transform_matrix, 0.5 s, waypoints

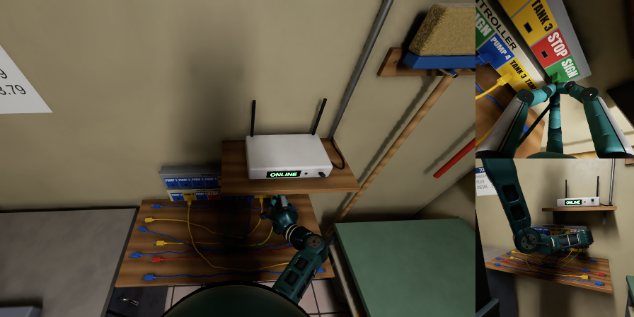R 548 -173 1055, 100 1 -9, 6 -87 50, 0, tips 0 -5 153, 10 6 152, -6 4 154. Base. Camera 109 -2 1733, 68 -2 -73, -3 -100 0
matrix: 0.069 0.056 0.996 0.548 0.500 -0.866 0.014 -0.173 0.863 0.497 -0.088 1.055; gripper: 0.000; thumb: 0.000 -0.005 0.153; index: 0.010 0.006 0.152; middle: -0.006 0.004 0.154
base: 0.000 0.000 0.000

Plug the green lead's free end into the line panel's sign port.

matrix: 0.069 0.056 0.996 0.563 0.500 -0.866 0.014 -0.168 0.863 0.497 -0.088 1.056; gripper: 0.021; thumb: 0.000 0.017 0.140; index: -0.014 -0.008 0.135; middle: 0.021 -0.011 0.133
